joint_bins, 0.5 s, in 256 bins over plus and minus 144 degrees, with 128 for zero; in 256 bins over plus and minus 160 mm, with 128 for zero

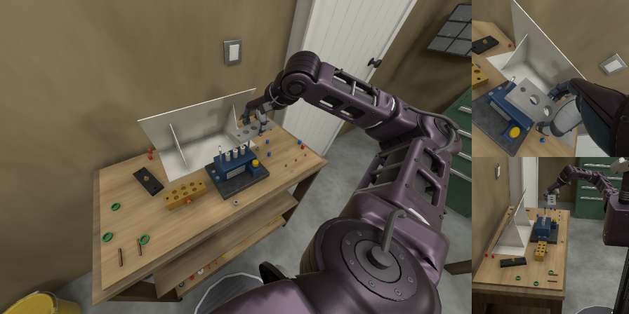R joints 83 84 -60 126 80 -80 37, 420 -300 250, 0 0 -100, 100 8 0, 45, tips 13 12 104, 20 69 106, 6 69 105, -9 36 47, -18 35 43. Torso joints 659. Base. Head -32 47. Camera 118 -46 540, 58 -36 -73, -53 -85 0

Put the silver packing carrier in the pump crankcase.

130 120 124 126 122 125 135 95 128 128 128 128 128 128 128 128 128 128 128 128 128 128 128 128 128 128 128 128 128
